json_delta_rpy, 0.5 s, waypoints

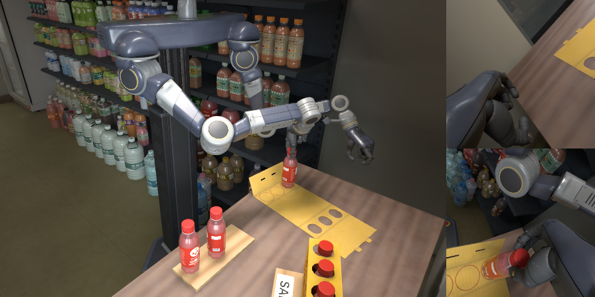R 333 241 158, -1 0 -100, -73 69 0, 28, tips 14 23 124, 23 65 125, 6 68 125, -10 43 56, -22 42 51. L 503 434 112, 17 -3 -99, -97 16 -17, 22, tips 16 -21 107, 17 -73 107, 6 -43 74, -10 -40 66, -22 -39 60. Base. Camera 971 -605 735, -68 55 -48, 63 78 1

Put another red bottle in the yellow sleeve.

{"right": {"position": {"x": 7.6, "y": -28.5, "z": 38.0}, "rotation": {"roll": -0.1, "pitch": 0.0, "yaw": -3.0}, "grip": 0.53, "thumb": {"thumb_x": 1.2, "thumb_y": -9.5, "thumb_z": 0.1}, "index": {"index_x": 0.0, "index_y": 13.9, "index_z": 0.1}, "middle": {"middle_x": 1.0, "middle_y": 11.5, "middle_z": 0.1}, "ring": {"ring_x": 0.1, "ring_y": -2.6, "ring_z": 8.0}, "little": {"little_x": 0.8, "little_y": -1.5, "little_z": 5.8}}, "left": {"position": {"x": 0.1, "y": 0.2, "z": 0.0}, "thumb": {"thumb_x": 0.0, "thumb_y": 0.1, "thumb_z": 0.0}, "index": {"index_x": -0.5, "index_y": -0.1, "index_z": 0.0}, "middle": {"middle_x": 0.0, "middle_y": 0.5, "middle_z": -0.2}, "ring": {"ring_x": 0.0, "ring_y": -0.1, "ring_z": 0.0}, "little": {"little_x": 0.2, "little_y": 0.0, "little_z": 0.1}}, "base": {"forward": -0.1, "left": -0.1, "turn_left": 0.0}}
